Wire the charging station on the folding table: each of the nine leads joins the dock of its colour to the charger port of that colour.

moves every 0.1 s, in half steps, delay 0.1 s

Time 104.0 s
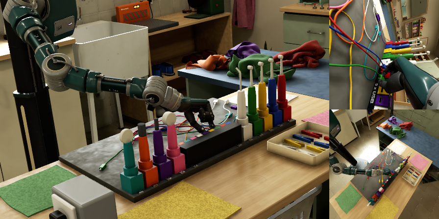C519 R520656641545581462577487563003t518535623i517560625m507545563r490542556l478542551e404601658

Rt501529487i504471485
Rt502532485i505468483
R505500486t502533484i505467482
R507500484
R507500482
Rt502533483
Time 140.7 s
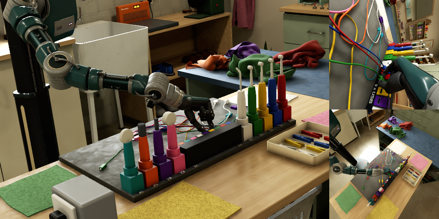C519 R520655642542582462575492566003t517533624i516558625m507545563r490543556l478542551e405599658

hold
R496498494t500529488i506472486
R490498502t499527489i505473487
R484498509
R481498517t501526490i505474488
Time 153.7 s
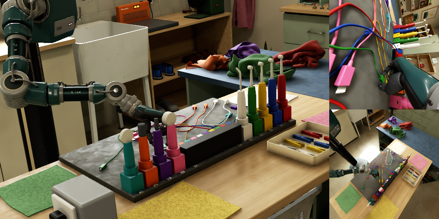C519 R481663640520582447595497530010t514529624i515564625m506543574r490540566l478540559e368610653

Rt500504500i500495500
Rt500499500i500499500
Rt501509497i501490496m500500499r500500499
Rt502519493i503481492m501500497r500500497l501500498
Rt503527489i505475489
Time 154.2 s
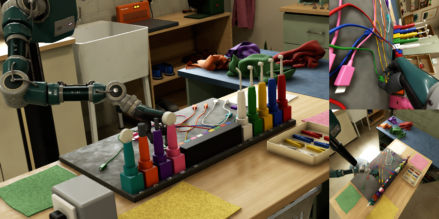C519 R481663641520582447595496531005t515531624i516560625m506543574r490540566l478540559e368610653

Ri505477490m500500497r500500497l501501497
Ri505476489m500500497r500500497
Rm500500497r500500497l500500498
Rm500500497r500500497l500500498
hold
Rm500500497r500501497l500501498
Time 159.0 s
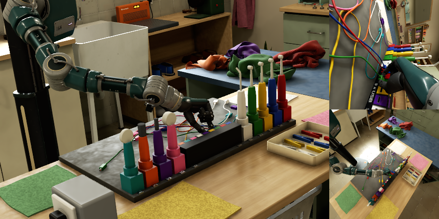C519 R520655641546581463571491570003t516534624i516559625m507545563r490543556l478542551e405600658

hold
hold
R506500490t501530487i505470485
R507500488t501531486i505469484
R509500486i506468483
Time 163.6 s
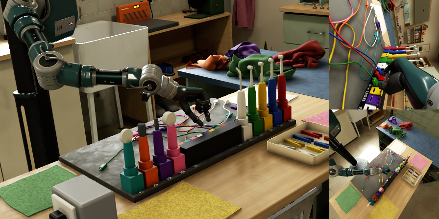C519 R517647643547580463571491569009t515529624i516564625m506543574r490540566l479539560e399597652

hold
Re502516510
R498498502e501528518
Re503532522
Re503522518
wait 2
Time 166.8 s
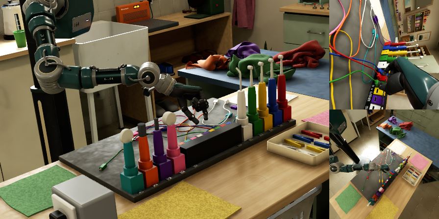C519 R512647647536580453585493553011t515528624i515565625m506543574r490540566l479539560e396603663

R402502456500534504500
R402500456500532502500
R402502456500532502500
R402502456500532504500
R402502456500534504500
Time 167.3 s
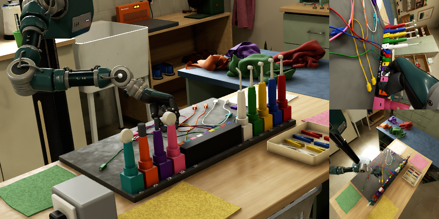C519 R487648635520581445596494527011t515528624i515565625m506543574r490540566l479539560e375602660

R402502456500534504500
R402504456500534504500
R404502456500532504500
R404502456500532504500
R402502454500532504500
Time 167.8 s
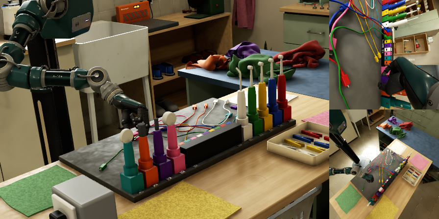C519 R462649624502582442600497499011t515528624i515565625m506543574r490540566l479539560e357597659

R402504454500532504500
R410508458500530502500
R423514465502528502500
R447522478500520502500
R471526487500510502500
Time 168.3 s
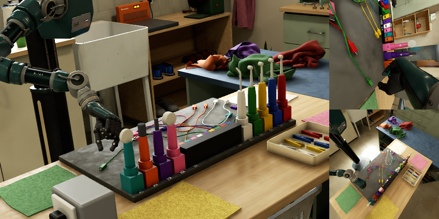C519 R439651613486582445596499474011t515528624i515565625m506543574r490540566l479539560e345587660

R488522497
hold
hold
hold
R500510506498506498500
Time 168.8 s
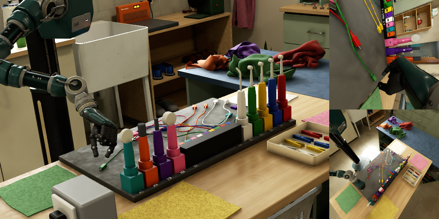C519 R437655612484582445596499471011t515528624i515565625m506543574r490540566l479539560e344589661

R502522506498510496500
R502536506498510496500
R502538504498506498500
R500534504498504500500
R500522504
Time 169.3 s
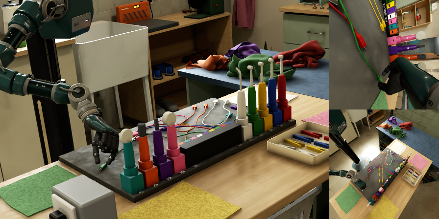C519 R437662612482582445594497466011t515528624i515565625m506543574r490540566l479539560e345597664

R500510502
Rt501501500
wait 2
R498502502500502498500t503501500
R496498502t502503500i500497500
R496498502500502500500t502505500i501495500
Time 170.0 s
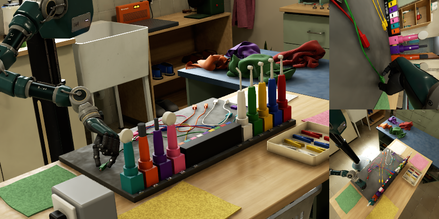C519 R437663613482582445593497465011t513528624i515565625m506543574r490540566l479539560e346600666

Ri501495500
Rt501504500i501494500
Rt501505500i500495500
Rt501505500i500494500
Rt501501500i500496500
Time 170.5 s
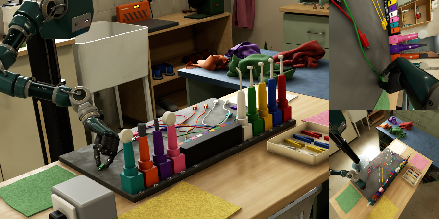C519 R437663613481582445593497464004t514532625i516559626m506543574r490540566l479539560e346600666

Rt502509497i502491496m500500499r500500499l500500499
Rt502518493i503483492m500500497r500500497l500500497
Rt503524490i504478489l501500497
Rt503520493i503482493m500500497r500500497
R500498502t502512496i502489496m500500497r500500497l501501498
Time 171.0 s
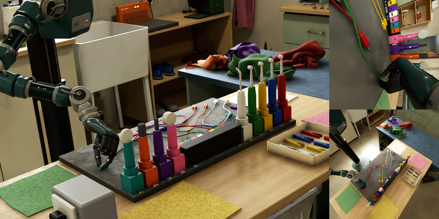C519 R437663612481582445593497464001t514534624i516556625m506544572r490540563l479539557e346600666

Rt503514496i502486495m500500497l501500498
Rt502510497i502490496m500500497r500500497l500500498
Rm500500497r500500497l500500498
Ri501490497m500500497l500500498
Rm500500497r500501498l500501498
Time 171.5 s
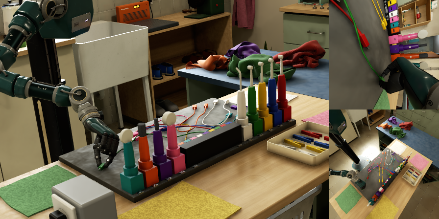C519 R437663612481582445593497464002t514534624i516556625m506544567r490540559l479540554e346600666

R500494502
R500474502i502490496m500501498r500501498l500501498
R504452506500498500500
R525438521500492500500
R550442538500486500500m500500499r499502499l500501500
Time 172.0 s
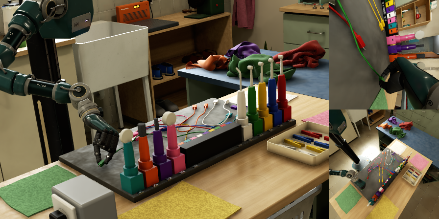C519 R437659613482582445593497464002t514534624i516557625m506545564r490541557l478541551e345597664

R576456553500478500500
R587474562500474502500
R593488566500472502500
R593492566500472500500
R593492566500470500500
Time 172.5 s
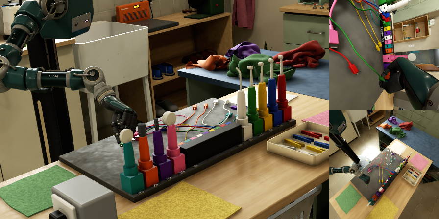C519 R456650625491581443598498482002t514534624i516557625m506545563r490543556l478542551e355600662

R593492566500470500500t502511497i501489496
R593494566500472500500t502510497i501490496
R593494566500472500500
R591494566500472500500i502490497
R593496564500470500500
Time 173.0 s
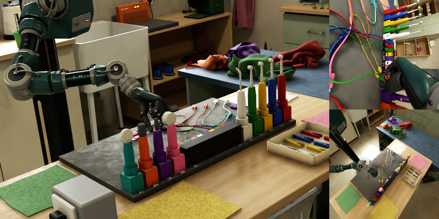C519 R480649640504581442600499506002t514534624i516557625m506545563r490543556l478542551e372608664

R593498566500472500500
R593498566500472500500t502511497i502489496
R593500566500472500500t502513496i502486495
R591500564500470500500t502511497i501489496
R593500564500470500500t502513496i501487495
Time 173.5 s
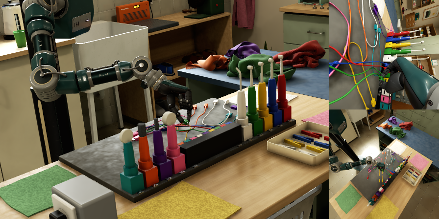C519 R505648656518582445595500530002t514534624i517557626m506545563r490543556l478542551e392612668

R593500564500472500500t502516495i502485494
R593502566500472500500t503518494i503482493
R591504564500472500500t503520493i504480492
R586508554498474498500t504522492i504478490
R578516541498478498500t503522492
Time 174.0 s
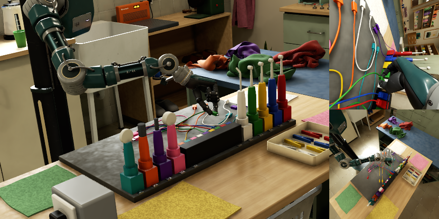C519 R529650672530582451585501553001t514534624i516556626m506545563r490543556l478542551e414609675

R553528520500486500500
R532532501500492500500
R510522492
Rt503516495i503486494
Rt502510497i501491497m500501499
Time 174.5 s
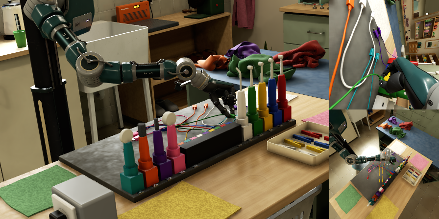C519 R542656676535581454578501562001t514534624i516556625m506545563r490543556l478542551e426606681

R498498504
hold
Ri502490496
R500500500
R511500486502502500500
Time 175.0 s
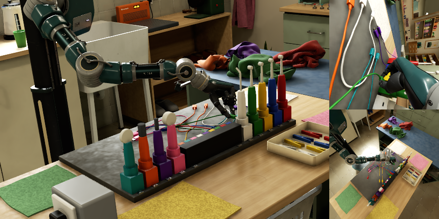C519 R542656676536581454578501562002t514534624i516557626m506546562r490543556l478542551e426606681

R525500473
R529498469502502502500
R525500475502502502500
R513498487
hold
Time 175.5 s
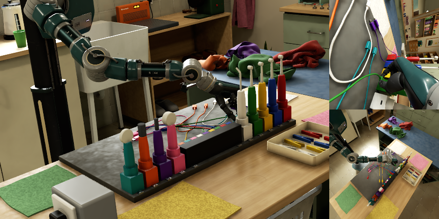C519 R547656670534583455579501561002t514534624i516557625m506546562r490543556l478542551e432602684

hold
R498498502
hold
R500496502
R502496498
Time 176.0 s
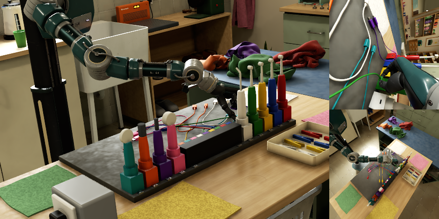C519 R548656669534583455579500561002t514534624i516557625m506546562r490543556l478542551e433602684

R502496496
R504498496
R502498496
R502496498
R500498498
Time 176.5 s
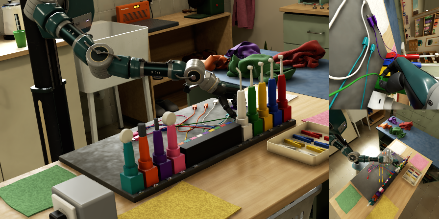C519 R549656667534583455579500561002t514534624i516557625m506546562r490543556l478542551e435600685

R500498498
R502498494
R504498492t502513496i502487496m500499501
R504498490t501515495i502485495
R504498490t501518494i503483493
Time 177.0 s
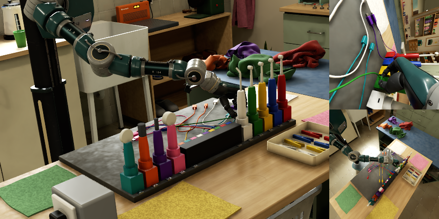C519 R550656666534583455579500561002t516534624i517557625m506545562r490543556l478542551e436599686

R505498488t501520492i503480491
Rt501522491i503478490
Rt500524491i502478490
hold
hold
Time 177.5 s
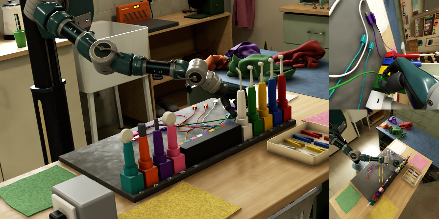C519 R550656666534583456579500561001t517534624i516556625m506545563r490543556l478542551e438598687

R499496488t500528488i505473487
R501496484t500529487i506472485
R503496482i506471485
R503498482
hold
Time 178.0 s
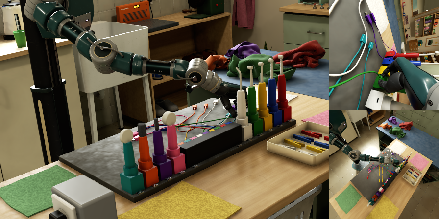C519 R551655665534583456579500561001t517535624i516556625m506545563r490543556l478542551e439597688

hold
R501498488t501531485i506469483
R501500488t501533484i506467481
hold
Ri506467481
